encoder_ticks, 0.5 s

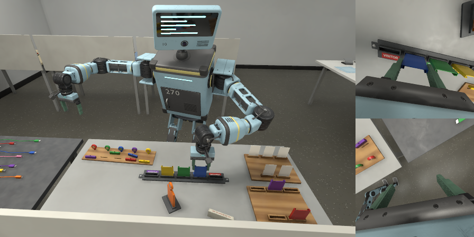R joints 112 86 -88 88 90 -92 1, 407 -603 197, 0 0 -100, 1 -100 0, 110. L joints 91 47 -80 103 76 -88 72, 485 243 88, 0 0 -100, 29 -96 0, 61. Torso joints 453. Base. Camera 1147 351 816, -79 -28 -55, -34 94 1
3320,3031,1043,3052,3070,998,2062,110,3088,2584,1136,3215,2916,1042,2863,61,453,0,0,2048

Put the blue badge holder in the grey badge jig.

3320,3031,1043,3052,3070,998,2062,110,3073,2581,1131,3207,2902,1058,2859,57,453,0,0,2048
